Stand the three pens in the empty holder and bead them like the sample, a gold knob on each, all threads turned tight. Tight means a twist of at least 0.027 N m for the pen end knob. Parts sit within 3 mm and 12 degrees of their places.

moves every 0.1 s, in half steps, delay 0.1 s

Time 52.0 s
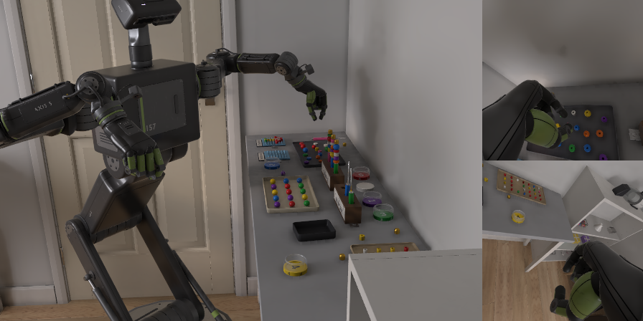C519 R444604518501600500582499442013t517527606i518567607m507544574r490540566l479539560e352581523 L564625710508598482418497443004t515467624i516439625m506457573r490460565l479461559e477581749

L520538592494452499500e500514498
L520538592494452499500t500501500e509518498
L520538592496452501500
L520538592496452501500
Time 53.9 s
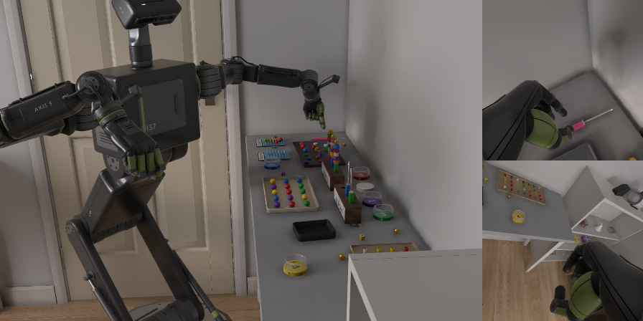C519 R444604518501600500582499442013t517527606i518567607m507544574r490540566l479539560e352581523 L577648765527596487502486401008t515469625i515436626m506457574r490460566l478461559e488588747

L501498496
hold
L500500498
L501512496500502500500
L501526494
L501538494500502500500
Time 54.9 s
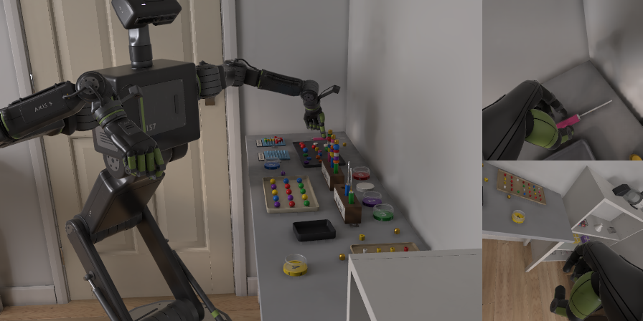C519 R444604518501600500582499442013t517527606i518567607m507544574r490540566l479539560e352581523 L578658764526596487501486401008t515469625i515436626m506457574r490460566l478461559e490589746

L499512498
hold
hold
Li499499500
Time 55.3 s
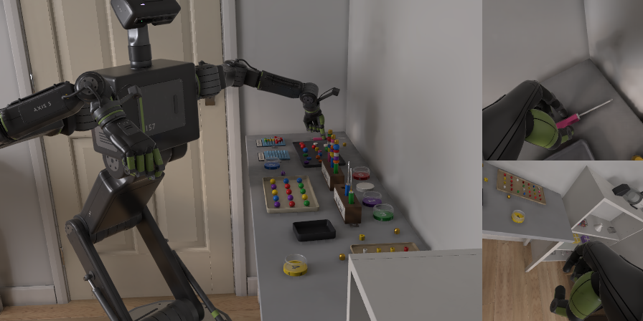C519 R444604518501600500582499442013t517527606i518567607m507544574r490540566l479539560e352581523 L578660765527595488501487401008t515469625i516438625m506457574r490460566l478461559e491590746

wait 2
L499502496i499498500
L499496496t500494500i500503501
hold
Lt500494500i501505500
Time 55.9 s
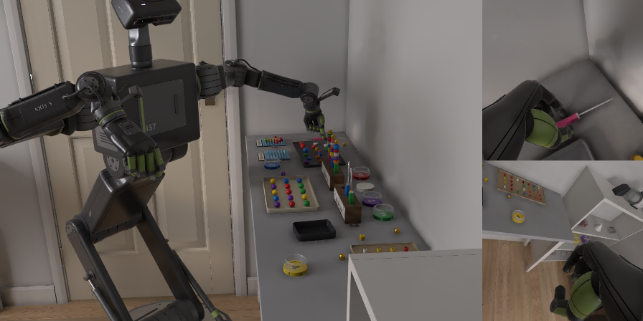C519 R444604518501600500582499442013t517527606i518567607m507544574r490540566l479539560e352581523 L578660764526596487501486401005t515467625i515438626m506457574r490460566l478461559e491589746

L500498498t500495500i501507500
Lt500499499i501504499
Lt500495498i501506498m500500499r500500499l501500499
Lt500494498m500500497r500500497l501500497
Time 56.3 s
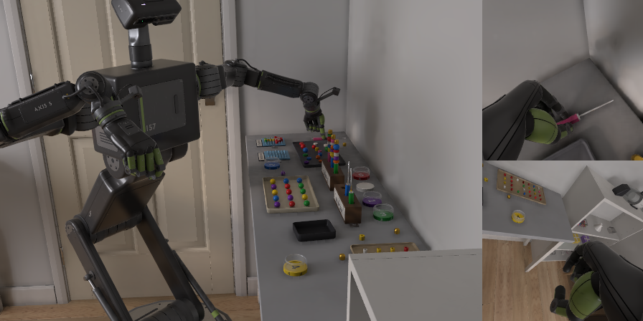C519 R444604518501600500582499442013t517527606i518567607m507544574r490540566l479539560e352581523 L578660764526596487501486401000t515464625i516442626m506457574r490460566l478461559e491589746

Lt500492498i500506498
Lt500493498m500500497r500500497
Lm500500497r500500497l500499498
Lm500500497
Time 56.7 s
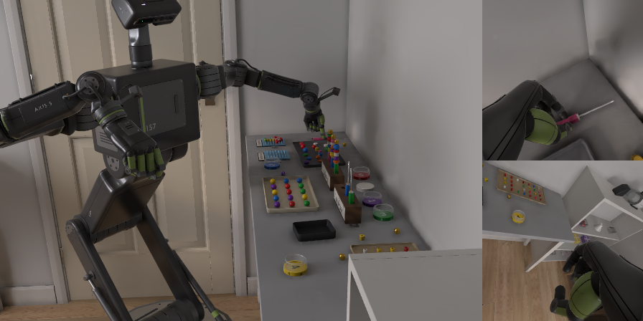C519 R444604518501600500582499442013t517527606i518567607m507544574r490540566l479539560e352581523 L578660764526596487501486401000t515463624i516443626m506457571r490460562l479461556e491589746

L498498500
L489498503500504500500m500500498r499499499l500500499
L477498509500508500500
L468498512500512500500
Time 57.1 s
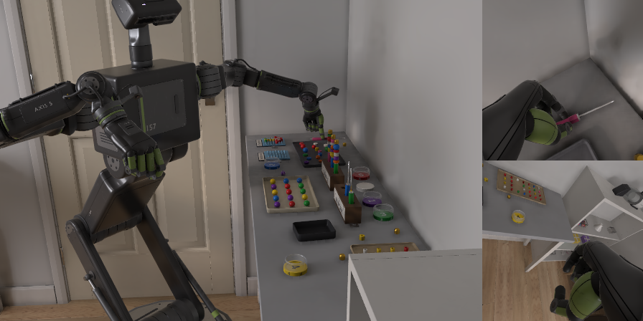C519 R444604518501600500582499442013t517527606i518567607m507544574r490540566l479539560e352581523 L576660765526596486499486401000t515463624i516443626m506456568r490459560l479460554e489589746

L465498514500512500500
L466498512500512500500
L468498512500512500500e457504506
L467496514500512500500
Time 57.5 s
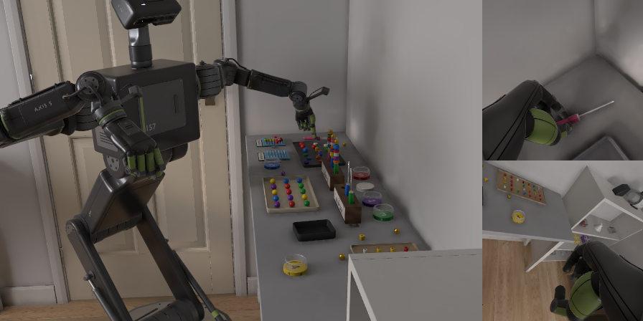C519 R444604518501600500582499442013t517527606i518567607m507544574r490540566l479539560e352581523 L569660768524596484490486402000t515463624i516443626m506456567r490459560l478460554e481589748

L467496514500512500500
L466498512502514500500
L468498512502512500500
L470498513500510500500t502494499
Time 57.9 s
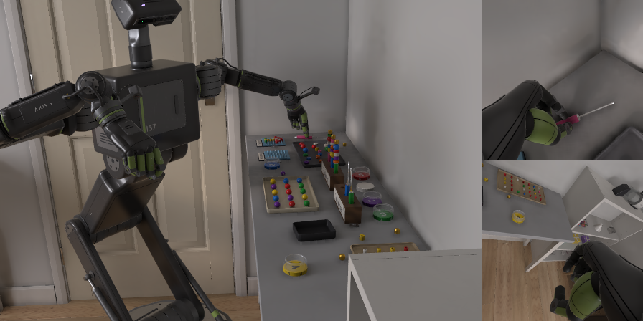C519 R444604518501600500582499442013t517527606i518567607m507544574r490540566l479539560e352581523 L561660772523596482480486403000t515463624i516443626m506456567r490459560l478460554e472588749

L477498509500508500500
L489498503500506500500
hold
hold
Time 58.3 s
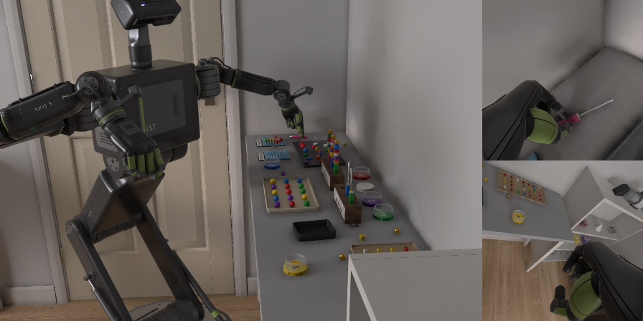C519 R444604518501600500582499442013t517527606i518567607m507544574r490540566l479539560e352581523 L557660774522596480475486404000t516463625i516443626m506456567r490459560l478460554e467588749

L500498498
Lt500496499i500504499
Lt500499500i500501500
Lt500501500i500499500
Lt500503500i500497500
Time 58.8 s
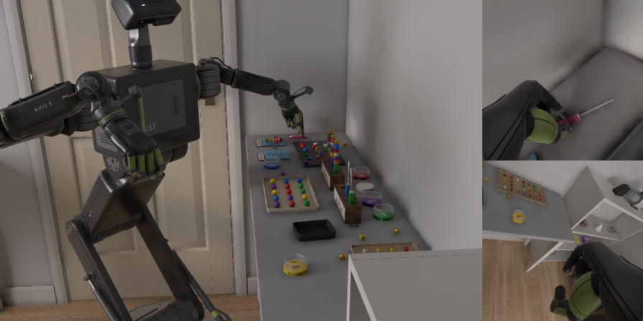C519 R444604518501600500582499442013t517527606i518567607m507544574r490540566l479539560e352581523 L557660774522596480475486404000t516464625i516442626m506456567r490459560l478460554e467587749

Lt500505500i499495500
Lt500508499i499492499m500500502r500500502l500500502
Lt499506500i499495500m500499503r500501503l500501504
Lt500503500m500499504
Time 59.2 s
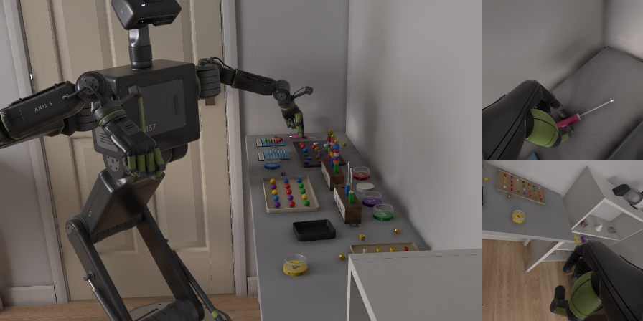C519 R444604518501600500582499442013t517527606i518567607m507544574r490540566l479539560e352581523 L557660774522596480475486404009t516470625i515437625m506456568r490459561l478460555e467587749

L500496498m500500502r500500502l501501503
L500488498m500500502r500500502
L500478498m500500502r500500502
L500470498r500500502
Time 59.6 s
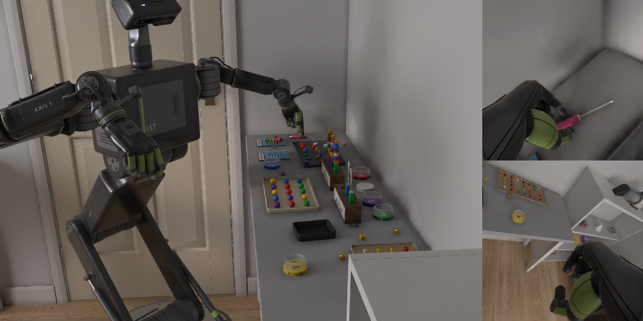C519 R444604518501600500582499442013t517527606i518567607m507544574r490540566l479539560e352581523 L557658774522596480475486404012t515472625i515435626m507456572r490460564l479461559e467587749

L500464498m500500502
L500468498
L500476498
hold
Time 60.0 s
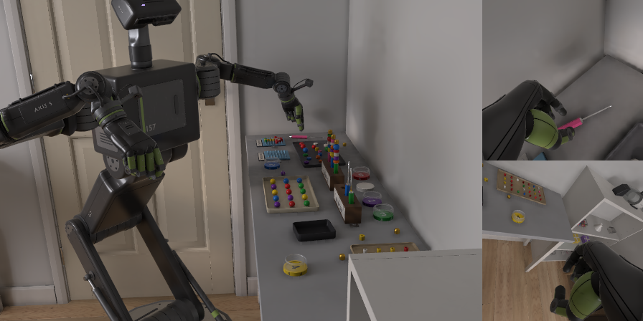C519 R444604518501600500582499442013t517527606i518567607m507544574r490540566l479539560e352581523 L557652774522596481475486404011t515472625i515435626m507456574r490460566l479461559e466584749

hold
L499498498
hold
L500498498
Lt500504501i500494501
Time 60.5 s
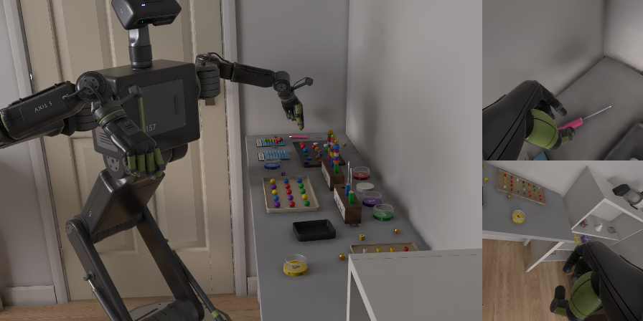C519 R444604518501600500582499442013t517527606i518567607m507544574r490540566l479539560e352581523 L557651774522596480475486404011t515472625i515435626m507456574r490460566l479461559e465583749

Lt499516502i499481502
Lt499530501i499468500
Lt500534498i501468497
Lt500525496i501479496
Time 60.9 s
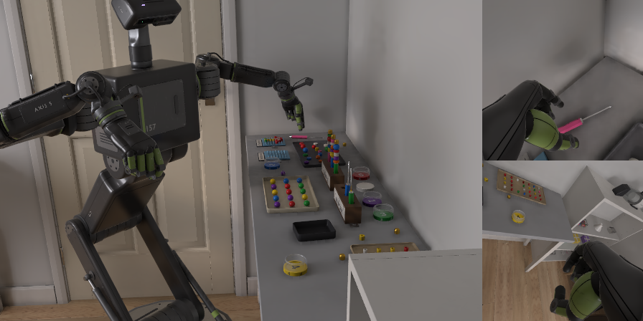C519 R444604518501600500582499442013t517527606i518567607m507544574r490540566l479539560e352581523 L557651774522596480475486404047t514494627i514409627m507456574r490460566l479461559e465583749

hold
hold
hold
L503498497505500512500t500495501i500505501
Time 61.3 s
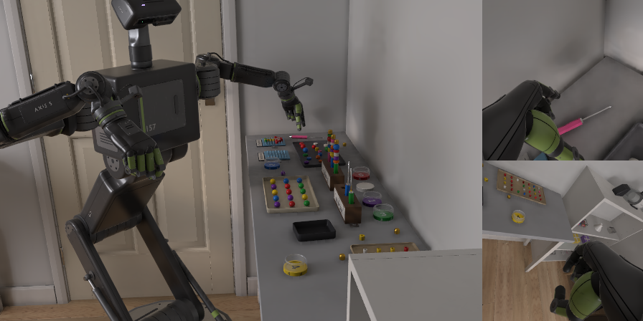C519 R444604518501600500582499442013t517527606i518567607m507544574r490540566l479539560e352581523 L557651774522596480475486404072t514512623i515395624m507456574r490460566l479461559e465583749

L505498497509500521500t501485501i500512501
L509500496511502528500t501485500i500512501
L509500496513502530500t500488496i500508499
L510500494512502532500t500490490i500509489
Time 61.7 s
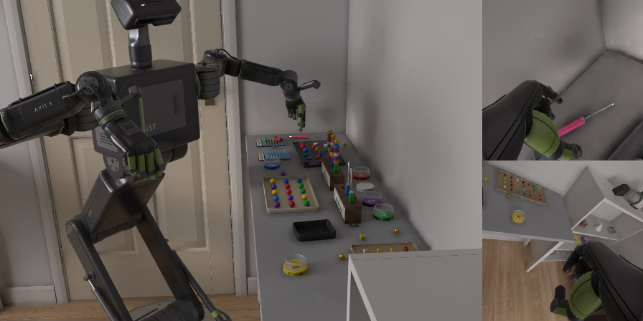C519 R444604518501600500582499442013t517527606i518567607m507544574r490540566l479539560e352581523 L557651774506599487476489404051t516497624i515408626m507456574r490460566l479461559e473580749

L508500494512502532500t500489484i500511484
L507502496513502530500t501490486i501510484
L507502496515502531500t501488492i502510492
L507500496515502531500t501490497i502511497
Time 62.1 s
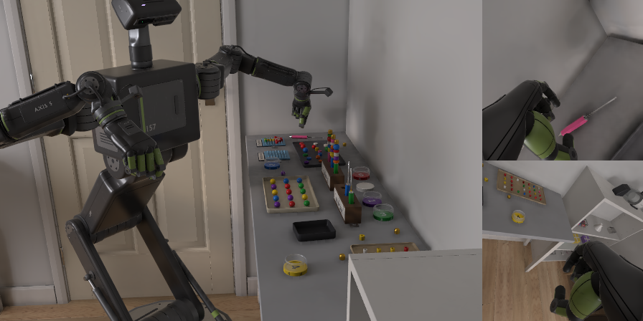C519 R444604518501600500582499442013t517527606i518567607m507544574r490540566l479539560e352581523 L558652774482598497477493403030t516484608i516422609m507456574r490460566l479461559e486576747

L507502496513502530500t501489499i501512499
L507502496513502530500i501505500
L507502496513502530500t501495500i501505500
L505502495511502528500t500501500i500501500
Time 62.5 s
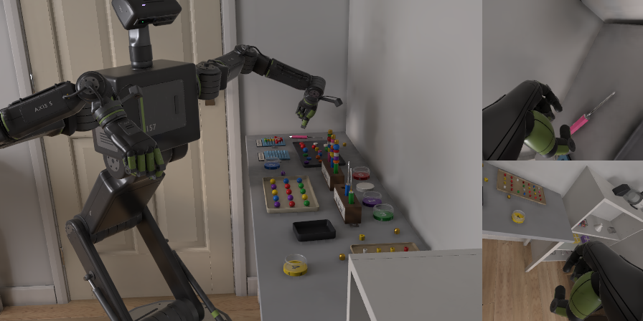C519 R444604518501600500582499442013t517527606i518567607m507544574r490540566l479539560e352581523 L559653773460591508477498403012t517472606i518433608m507456574r490460566l479461559e500576743

L505502497511500523500t499505500i500505499m500501499r500500499
L502500499507500514500t500501500i500501500m500501500r500500501
Lt500499499i500502499r500499500
Lt501495498i501504498m500500498r500499498l500499499
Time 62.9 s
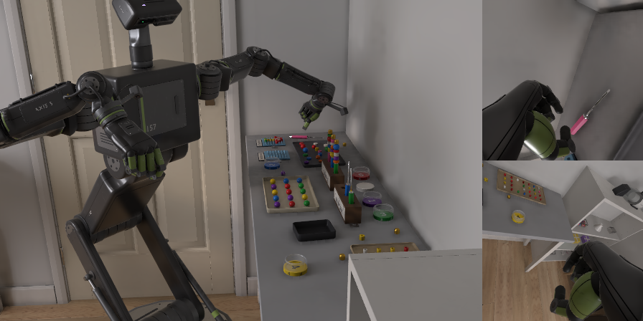C519 R444604518501600500582499442013t517527606i518567607m507544574r490540566l479539560e352581523 L559653773447584513476500403012t517473607i518437607m507457574r490460566l479461559e509578738

L499496498t500499500i500501500m500500501r500499500l500500501
Lt500497500i500502500m500500499r500500499l500500499
Lt500499501i499497501m500500502r500501501l500500501
L500500498
L499512498i500498501
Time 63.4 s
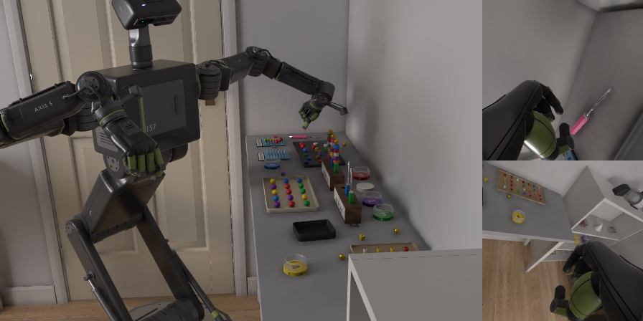C519 R444604518501600500582499442013t517527606i518567607m507544574r490540566l479539560e352581523 L559653773447584513476500403007t517469606i518439607m507457573r490460565l478461559e509578738

L499526496
L499536496500502500500
L499540496
L499532498
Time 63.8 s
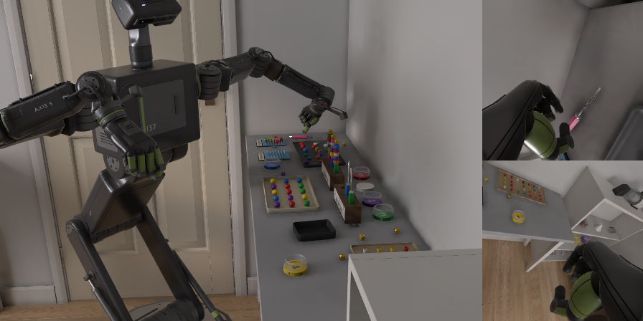C519 R444604518501600500582499442013t517527606i518567607m507544574r490540566l479539560e352581523 L559659773447584513476500403008t518469606i518436608m507457575r490460566l478461560e512579737

L499520498
L499514498
L499510498
L500508498
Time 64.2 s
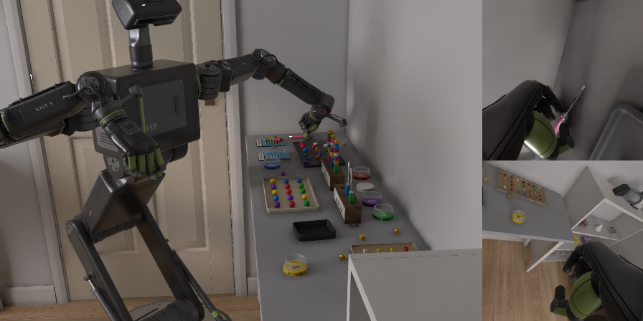C519 R444604518501600500582499442013t517527606i518567607m507544574r490540566l479539560e352581523 L559665773447584514476500403008t517469606i518437607m507457575r490460566l478461560e514580735

L500508498
Lt500501501
hold
Lt501502502i499499502
L503502495
L503496495i499499503
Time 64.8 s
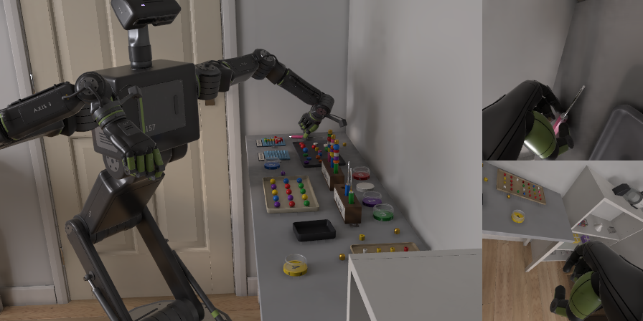C519 R444604518501600500582499442013t517527606i518567607m507544574r490540566l479539560e352581523 L559665773448584514476501403008t517469606i518437607m507457575r490460566l478461560e515580735

Li499499502
hold
L501500496t500495500i500506500
Li501506500
Li501506499
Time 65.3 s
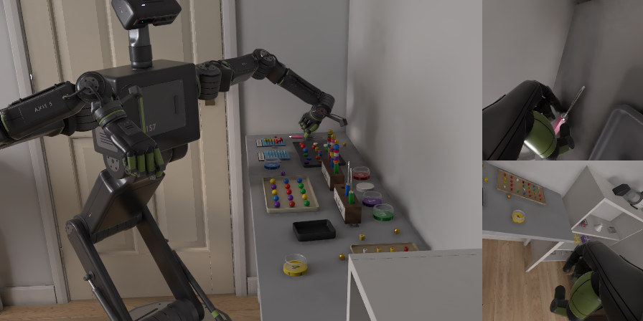C519 R444604518501600500582499442013t517527606i518567607m507544574r490540566l479539560e352581523 L559664773448584514476500403008t518470607i518437609m507457575r490460566l478461560e514580735

Lt500498499i501506499
Lt500501499i500502499m499500499
Lt501499498i501504498m500500498r500499498l501500498
Lt501495497i501505497m500500497r500500497
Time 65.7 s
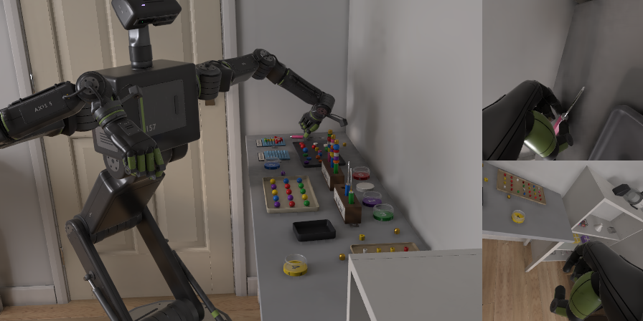C519 R444604518501600500582499442013t517527606i518567607m507544574r490540566l479539560e352581523 L559664773447584513476500403003t517467607i518442608m506457574r490460566l478461560e515580735

Lm500500497r500500497l501500497
Lt500494498i501506498m500500497r500500497
Lm500500497r500500497l501500498
Lm500500497r500500497l500500498
